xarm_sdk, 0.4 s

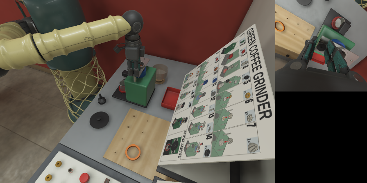R 652 197 1027, 0 0 -100, -72 69 0, 33. Camera 1130 -86 1491, -56 35 -75, 55 84 -2
arm.set_servo_cartesian([652.5, 197.3, 1026.8, -180.0, 0.3, -133.9])
arm.set_gripper_position(253)

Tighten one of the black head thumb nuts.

arm.set_servo_cartesian([652.3, 197.2, 1027.7, -180.0, 0.3, -134.4])
arm.set_gripper_position(3)
